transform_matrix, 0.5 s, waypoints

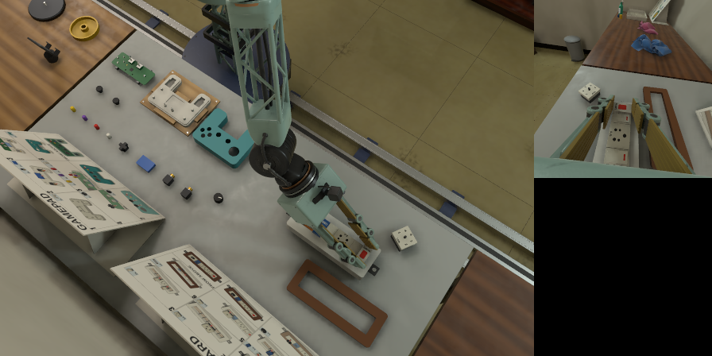R 921 -581 78, 76 0 -65, -1 -100 0, 44. Base. Camera 925 -902 1124, -26 30 -92, 80 60 -3
matrix: 0.652 -0.006 0.759 0.921 -0.004 -1.000 -0.004 -0.581 0.759 0.000 -0.652 0.078; gripper: 0.044
base: 0.000 0.000 0.000

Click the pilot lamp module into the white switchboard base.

matrix: 0.652 -0.006 0.758 0.921 -0.004 -1.000 -0.004 -0.582 0.758 0.000 -0.652 0.067; gripper: 0.035
